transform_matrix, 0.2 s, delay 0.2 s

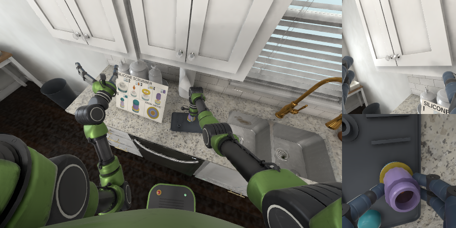R 643 -103 982, 21 -2 -98, 98 1 21, 37, tips 0 -26 143, 12 27 146, -12 29 146. L 560 367 1448, 86 47 21, 51 -79 -34, 126, tips 0 75 145, 12 -74 147, -12 -74 147. Base. Head 5 57. Camera 99 8 1828, 54 5 -84, 9 -100 0
right matrix: -0.003 0.978 0.210 0.643 1.000 0.008 -0.022 -0.103 -0.023 0.210 -0.977 0.982; gripper: 0.037; thumb: 0.000 -0.026 0.143; index: 0.012 0.027 0.146; middle: -0.012 0.029 0.146
left matrix: -0.012 0.513 0.858 0.560 -0.400 -0.789 0.466 0.367 0.916 -0.338 0.215 1.448; gripper: 0.126; thumb: 0.000 0.075 0.145; index: 0.012 -0.074 0.147; middle: -0.012 -0.074 0.147
base: 0.000 0.000 0.000
head: 0.085 0.996

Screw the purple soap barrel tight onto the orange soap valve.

right matrix: 0.818 0.566 0.104 0.646 0.575 -0.799 -0.175 -0.103 -0.016 0.203 -0.979 0.976; gripper: 0.022; thumb: 0.000 0.004 0.131; index: 0.012 0.002 0.137; middle: -0.012 0.001 0.137
left matrix: -0.011 0.512 0.859 0.562 -0.400 -0.789 0.466 0.367 0.917 -0.338 0.214 1.448
